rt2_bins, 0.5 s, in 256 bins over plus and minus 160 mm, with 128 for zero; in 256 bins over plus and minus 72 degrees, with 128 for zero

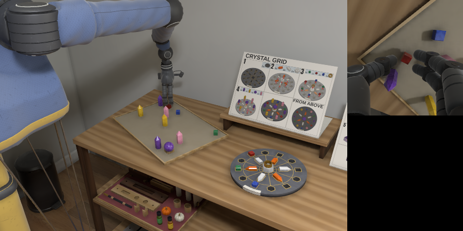R 880 77 60, -1 -1 -100, -80 -60 1, 30, tips 0 -27 177, 15 25 178, -15 26 178. Base. Camera -411 -1238 981, 62 62 -48, 68 -73 -7

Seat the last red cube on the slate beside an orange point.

0 128 127 124 128 128 128 205 128 128 128 128 128 128 128 128 128 128 128 128
